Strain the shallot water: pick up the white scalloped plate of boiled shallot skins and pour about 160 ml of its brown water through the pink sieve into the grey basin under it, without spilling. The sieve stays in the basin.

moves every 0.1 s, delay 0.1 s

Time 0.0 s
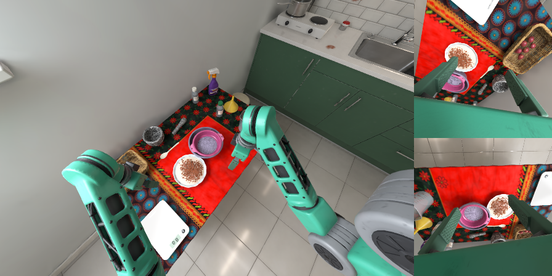C561 R528642304493600498453495412104e583615234 L434643281503599513406499534104e475610195

hold
B501500496
B502501485
B504501471
B506501458
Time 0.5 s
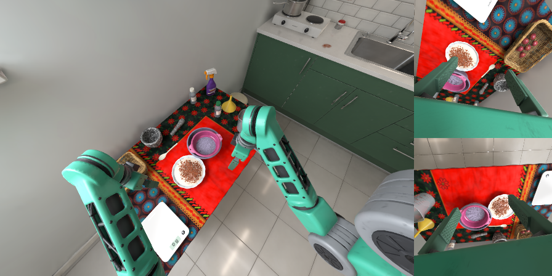C561 R529642304493600498452495412104e583615234 L435643282503599513406499535104e475610194

B507501446
B508502438
B509502432
B510502429
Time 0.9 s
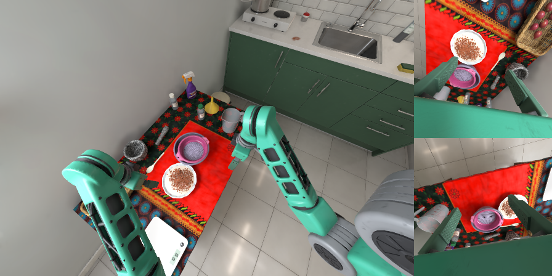C562 R532639302493600498451495413104e584612231 L437640281504599512407499537104e477607192

B510502429
B509502433
B508502439
B507501449
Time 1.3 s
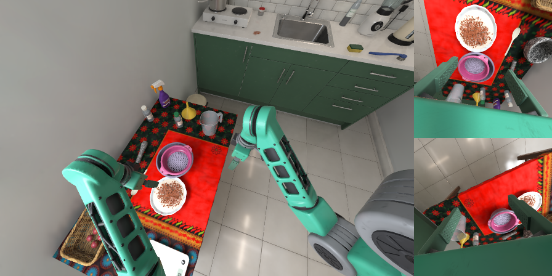C562 R532638303493600498452495412104e586611234 L438640282503599512406499535104e479606193

B506501460
B504501473
B502501486
hold
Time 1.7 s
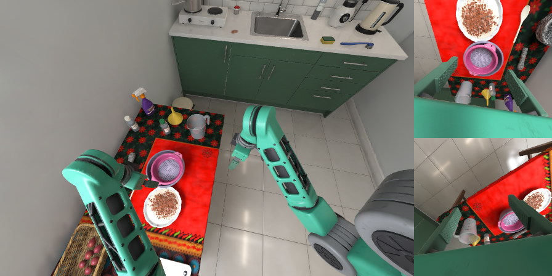C562 R528640303493600498453495412104e582614233 L434642281503599513406499535104e475609194

hold
hold
hold
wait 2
Re501495498 Le500501500
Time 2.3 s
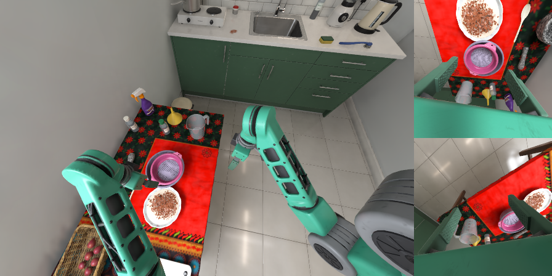C562 R531638303493600498453495412104e586611233 L437640280503599513406499534104e479607194

R500500500500500500460 L500500500500500500460
R493502500503498499460 L501505501501501504460
R481505500507494497460 L503513502501502510460
R466510499512490496500 L503521503503503516500
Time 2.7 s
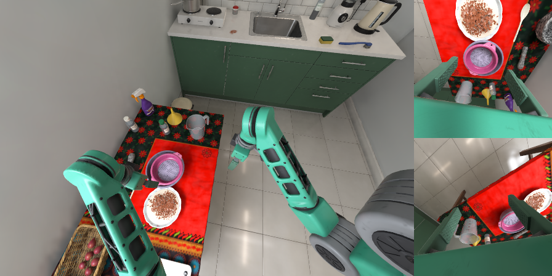C562 R529639303494600501455498411104e586612234 L437642281499599513407495535104e481610192

R453515499517487497500 L500524505505503521500
R444521495520486500460e502521514 L496525503507503523460e513516486
R442526492520486503460e503510506 L492521502509503523460e520523468
R443533490520486506460 L487518499512503523460
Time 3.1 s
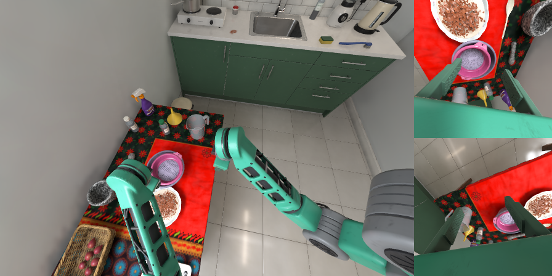C562 R509647302496597525472523407080e587619241 L436652282471593521414465538078e489619182

R448537488520486508460 L483517495512503522460
R454539490520486509460 L476513494512504522460
R461540493519486509461 L471512491512504522462
R469539495518485509500 L468511486512504522500
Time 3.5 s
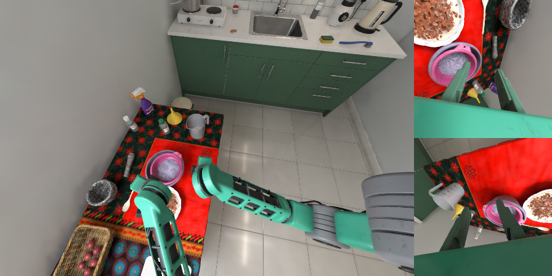C562 R488663297480585549489548413044e592626242 L429659278445574537432434532042e498628165

R474535498517484510500 L465510482512505522500
R477530500517483510500 L465510479512507521500
R479525500516483509500 L466509477512509520500
R481520498515481508500 L471509478510513519500
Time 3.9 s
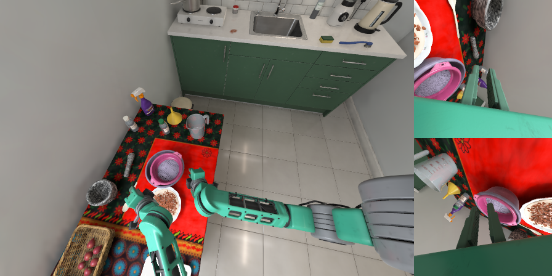C562 R477677296457567561500567426019e598629243 L415663270430548553458412524018e504631151

R481516496514480508500 L478510481509516518500
R486511496511484506500e507502498 L487509487507514514500e509487496
R492505497506490504500 L494508493504509508500
R495501498503494502500 L497502497502505504500
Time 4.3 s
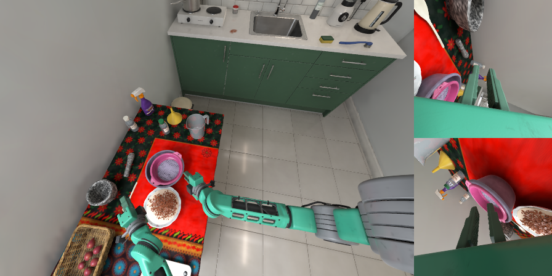C562 R470683294437552558509579440019e601629242 L408667264434526571483403519018e508627148

R497503498503495501500 L497499496501503503500
R497502498503495501500 L497498496501503503500
R496501498502495501500 L498500498501505502500
R496501498502496501500 L501501499500506502500
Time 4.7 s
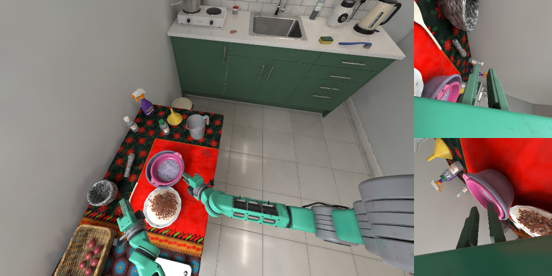C562 R468683295433548557511582443019e600629242 L406667266437522575488402518018e504620152

R496501497502496501500 L502500500501505502500
R496501497502495501500 L501502499501504502500
R495501496503495501500 L501501499501506502500
R491502491505489503500e500502500 L505503500500512504500e490486510
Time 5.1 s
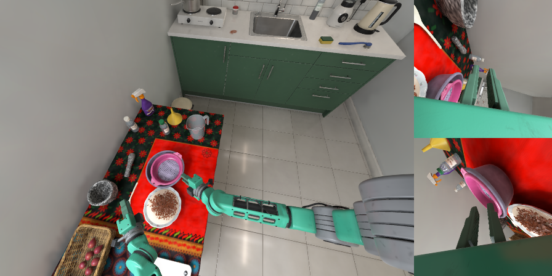C562 R466683294428546553514584447019e600629241 L406667265443519580493402518018e501611155

R485503484507482503500e501502498 L510507500500519505500e488492511
R485502483506481503500e500502497 L513509500499519504500e490500509
R487501484505484502500e499502497 L512509500498516502500e492503506
R491501485504486501500 L511507501498515502500
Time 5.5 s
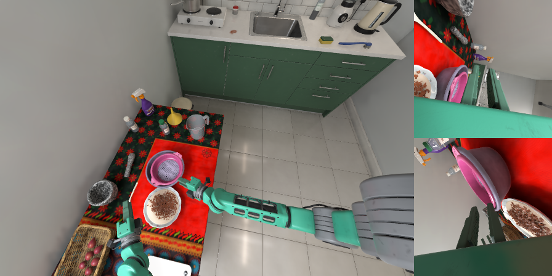C562 R460684288416539539522588459019e600630240 L410670265463516591503402519018e497609159

R492502487504488501500 L509507500498513502500
R494503491503491501500 L507505500498509501500
R496502493501494500500 L505503499498506500500
R498499494501494500500 L504503499498505500500
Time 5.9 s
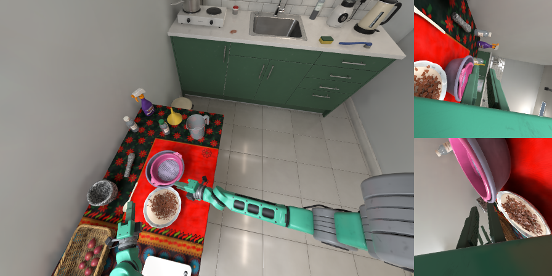C562 R457685284411536529526591466019e598627240 L414672265476518595508402521018e495609160

R498497495501494500500 L503503499499505500500
R498500495500494500500 L504504499499505500500
R498501494500493499500 L504504499498504501500e504513497
R498502493501494499500 L504504499498504501500
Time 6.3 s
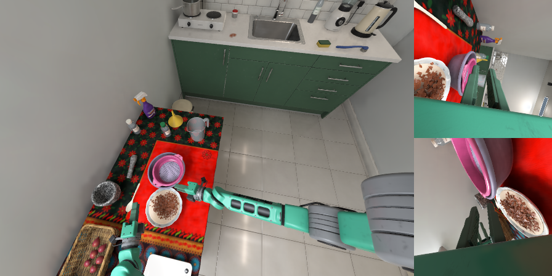C562 R453690279409535524527591470019e587618239 L412679262484520597510403522018e487610160

R498500493501495500500 L505502498498505500500
R497500494501495500500 L503501499499505500500
R496500492502492499500 L505505498497507500500
R495502484504485498500 L511511494494514501500
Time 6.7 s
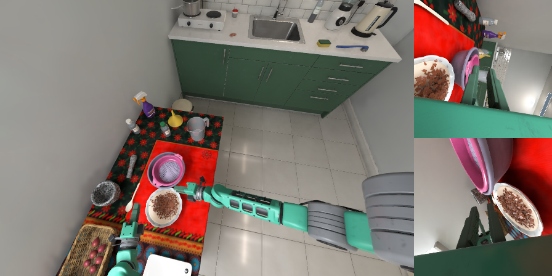C562 R452690276408535517530592474019e583612240 L413680261490522597512404523018e488614159

R495503478505479497500e485490504 L515514489490520501500e487504505
R497504478506477495500e489497503 L514517485487521501500e484504506
R502507481506477492500e491500503 L512518481486521501500e482502507
R505508486507478490500e491500503 L509518478485520501500e481502507
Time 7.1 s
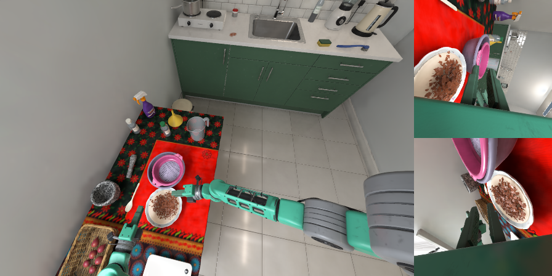C562 R451691269409541491541591493019e577608245 L421686258516537592521408533018e483614164

R508509492507479489500e490502504 L505518475483520501500e481501507
R512510498508479488500e490504505 L501518473482519502500e480502508
R514511504509481487500e490506505 L498517472483517502500e481503508
R514513510509484487500e492509505 L496518473484515503500
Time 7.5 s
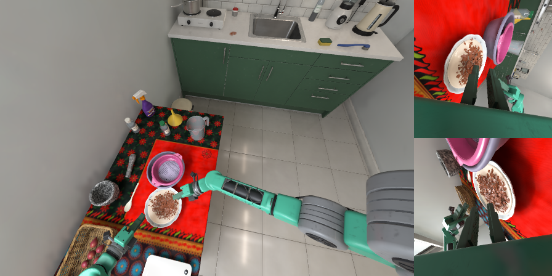C562 R454696268423557470554582517019e573610249 L421695249537557573534418546018e474616169

R513515511507488489500e490509505 L496519477486513503500
R509518510505492492500 L497521484490510502500
R505518506503495495500 L498518491494506501500
R502511503 L499511496497502501500
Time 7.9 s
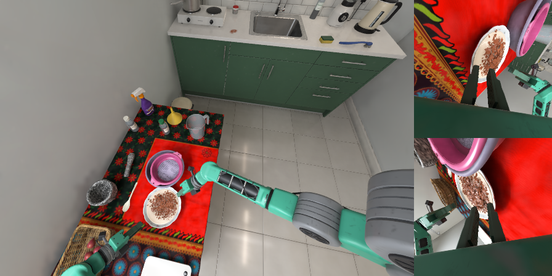C562 R464698269437569465561572533019e575608247 L425698237545569557544427553018e475614167

hold
hold
L501500500
hold
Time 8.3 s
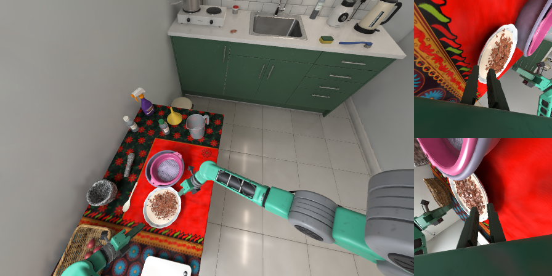C562 R463698272438571465562571534019e572607249 L423698239546571554546429553018e471612170

hold
R499504499 L500505501
R498509499 L501510502
R497513498 L503513504
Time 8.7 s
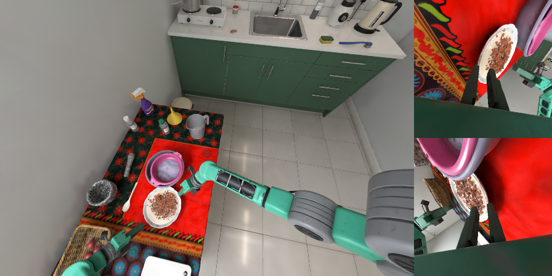C562 R463699271438570466562571534019e571608250 L423700239546571554546429553018e471612170

R496513497501500500500 L504513505
R494513496 L505512506
R492511496 L506511506
R493510496 L505510507
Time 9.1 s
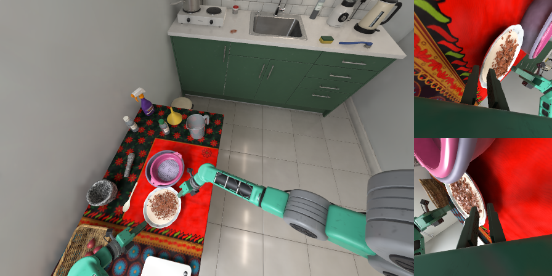C562 R461705270438571466562571534019e569610251 L425705241546571554546429553018e470614172

R494507497 L505508506
R496506497e499508500 L504506504e501500501
R496504498 L503504503
L501502502
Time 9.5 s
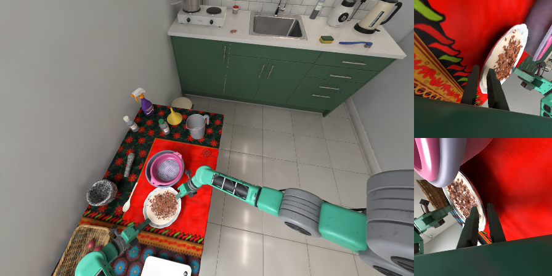C562 R458708269438571466562571534019e567612251 L427708243546571554546429553018e470614172

L500500501
hold
R501500499500500500482 L500500499500501500482
R500500500
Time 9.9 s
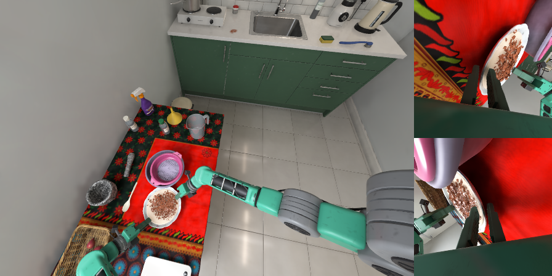C562 R459710266439571465561571535019e569614251 L429710241546571554546429554018e472616171

hold
hold
hold
hold
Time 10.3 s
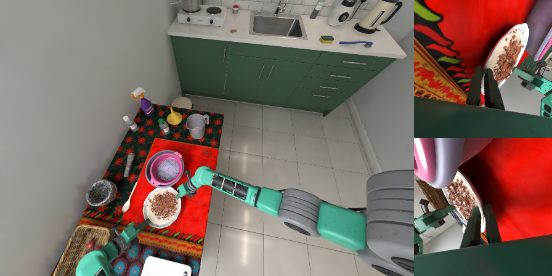C562 R459710266439571465561571535007e569614251 L429710241546571554546429554004e472616171

hold
hold
hold
hold
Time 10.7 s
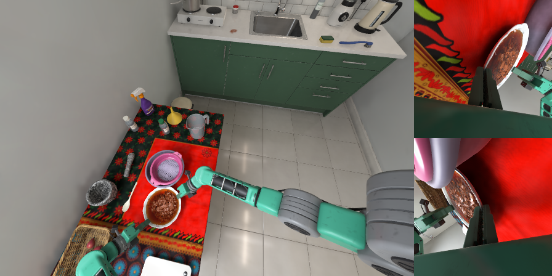C562 R459710266438570465561571535004e569615251 L429710241546570554546429553004e472616171

hold
hold
hold
hold
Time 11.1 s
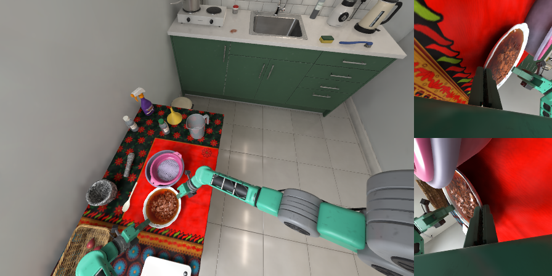C562 R459710266438570465561571535004e569615251 L429710241546570554546429553004e472616171

R500499498 L500499499
R501498497 L501498498
R501496495 L502496496
R501494494 L502494495
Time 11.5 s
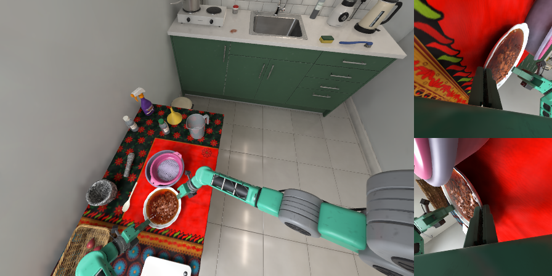C562 R460710265438570465561571535004e570614250 L429710240547570554546429553004e473616170

R502493493 L502493493
R503493491 L503493492
R504492490 L505492491
R505490490 L506490491
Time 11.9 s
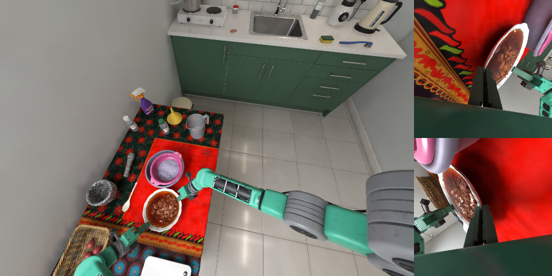C562 R461707262438570465561571535004e572613249 L431707237547570554546429553004e475616168

R506488491 L506489492
R506488493 L506488494
R506487495 L506487496
R506486498e511496494 L507485498
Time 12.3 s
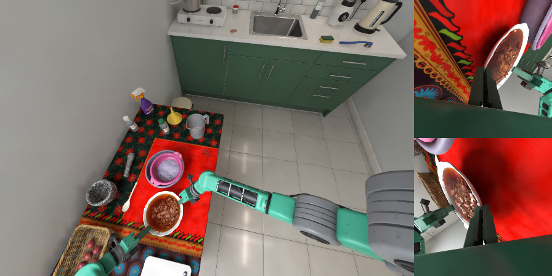C562 R464703259438570465561571535004e577611246 L433703233547570554546429553004e480614165

R507485501e513500494 L507485502e515498494
R507484504e511501494 L507484505
R507484508501499499500e509502494 L508484509499499501500
R506484512e504500496 L507483512
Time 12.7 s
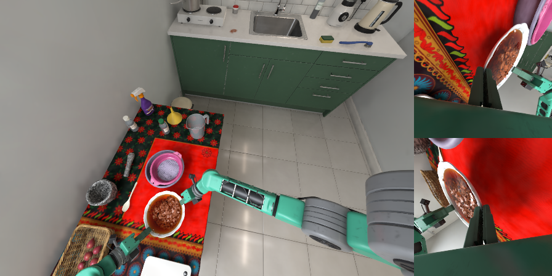C562 R467697259438570465561571535004e582610244 L437697233547570554546429553004e485613163

R506485516501498500500e501499498 L508484515500498501500
R506485520501497500500e497501499 L508485518500497500500
R505486524501496500500e495504501 L509486521500496500500
R504487527501495500500e491504504 L508486523500496501500
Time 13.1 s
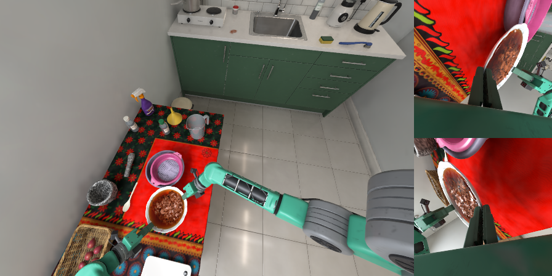C562 R469689268439570463561571536004e581610243 L439689243545570555544429555004e487610164

R503488529501494500500e486502509 L508487524500495501500
R503490531501494499500 L509490525499494500500
R502492533501493500500 L509491527499494500500
R501493534502493500500 L509492527500494500500
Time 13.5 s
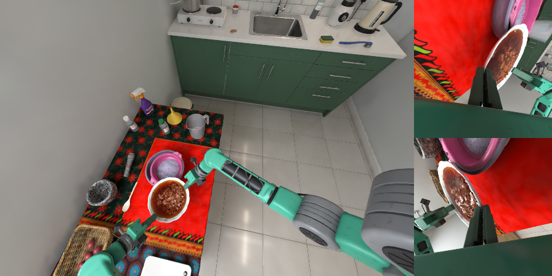C562 R472686278443570457557571541004e575612248 L445686250539570559539429559004e493610162

R500495533502493500500 L509494527500493500500
R500496533502492500500 L509496526499493500500
R500498532502492500500 L509497526499494500500
R499498531502493500500 L508497525500494500500
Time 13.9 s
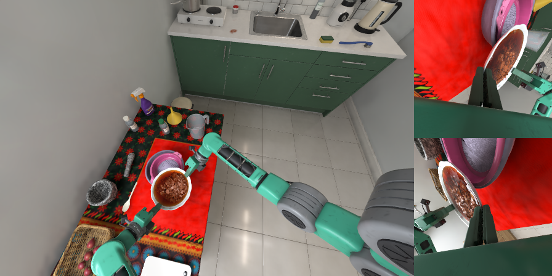C562 R473684292448570451552571547004e566612258 L448685261532570563532429563004e495611162

R499499528502494500500 L507498523500495500500
R499500524501494500500 L506499520499496500500
R499501521501495500500 L505500518499497500500
R499501518502496500500 L504500516499497500500
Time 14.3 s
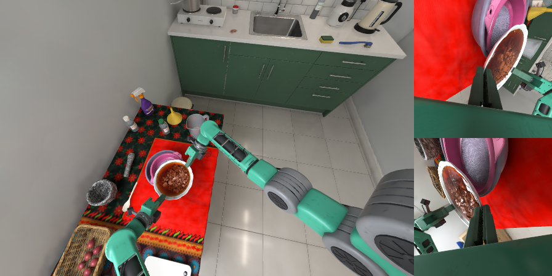C562 R472684303453570447548571551004e559611269 L451684270527570566526429565004e495611163

R499501514502497501500 L504501513
R499501511 L503501510499499500500
R499501508 L502501507
R499502504501499500500 L501501505
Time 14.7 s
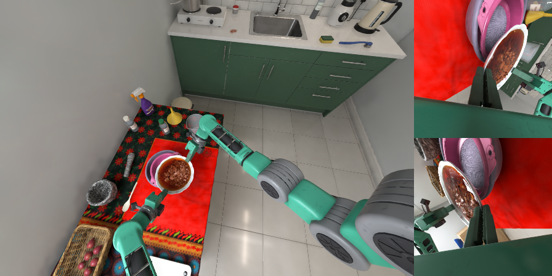C562 R473685309454570446546571553004e557610272 L452685275525570567524429566004e495611164

hold
R498500501
hold
hold
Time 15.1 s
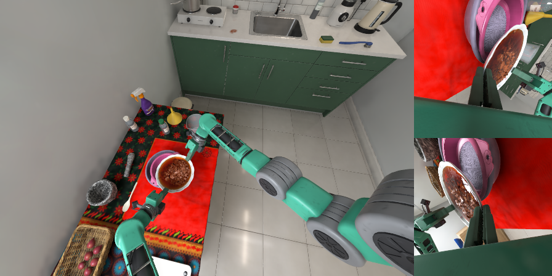C562 R472685310454570445546571553004e556610274 L452685276524570567524429566004e494611164

hold
hold
hold
hold
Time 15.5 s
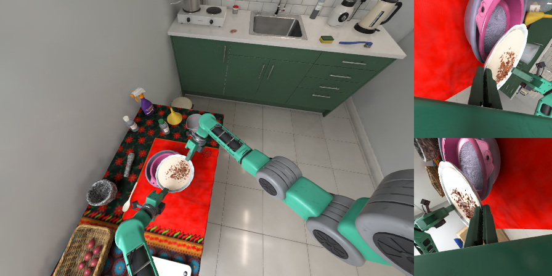C562 R472685310454570445546571553004e556610274 L452685276524570567524429566004e494611164

R499499499501500499500 L500499500499501499500
L500498500
R499499500500499499500 L500498501498501499500
R499500500500499499500 L501498501498501499500
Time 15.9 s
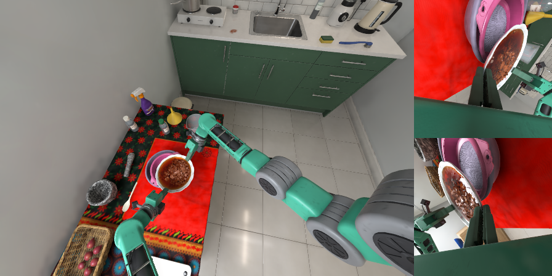C562 R472685310455571445547571553004e556610274 L452685276525570567523429567004e494611165

R499499500 L500498501498501499500
R499499499501500498500 L500498500499501498500
R499499499500500498500 L500498500499501498500
L500499501498501498500
